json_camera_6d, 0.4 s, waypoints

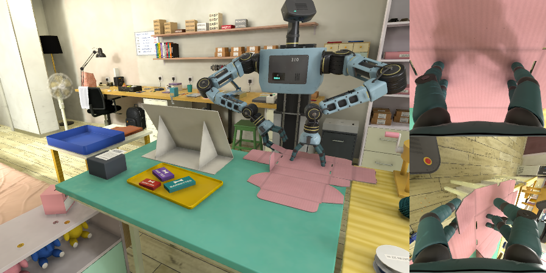R 379 31 1280, 65 75 -14, 57 -60 -57, 54, tips 19 -35 131, 19 35 131, -19 35 131, -19 -37 131. L 467 105 1141, 3 95 32, 86 14 -49, 112, tips 18 66 131, 19 -66 131, -19 -66 131, -19 66 131. Base. Camera 493, -3 -95 -32
{"right": {"position": [0.379, 0.031, 1.280], "rotation": [0.507, -0.290, 0.812, 0.566, -0.598, -0.567], "gripper": 0.054, "thumb": [0.019, -0.035, 0.131], "index": [0.019, 0.035, 0.131], "middle": [-0.019, 0.035, 0.131], "ring": [-0.019, -0.037, 0.131]}, "left": {"position": [0.467, 0.105, 1.141], "rotation": [0.512, -0.291, 0.808, 0.858, 0.140, -0.493], "gripper": 0.112, "thumb": [0.018, 0.066, 0.131], "index": [0.019, -0.066, 0.131], "middle": [-0.019, -0.066, 0.131], "ring": [-0.019, 0.066, 0.131]}, "base": [0.000, 0.000, 0.000]}

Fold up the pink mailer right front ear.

{"right": {"position": [0.434, 0.007, 1.236], "rotation": [0.506, -0.289, 0.813, 0.565, -0.600, -0.566], "gripper": 0.054, "thumb": [0.019, -0.035, 0.131], "index": [0.019, 0.035, 0.131], "middle": [-0.019, 0.035, 0.131], "ring": [-0.019, -0.035, 0.131]}, "left": {"position": [0.469, 0.110, 1.143], "rotation": [0.513, -0.295, 0.806, 0.858, 0.140, -0.494], "gripper": 0.100, "thumb": [0.018, 0.063, 0.132], "index": [0.019, -0.061, 0.133], "middle": [-0.019, -0.061, 0.133], "ring": [-0.019, 0.060, 0.133]}, "base": [0.000, 0.000, 0.000]}
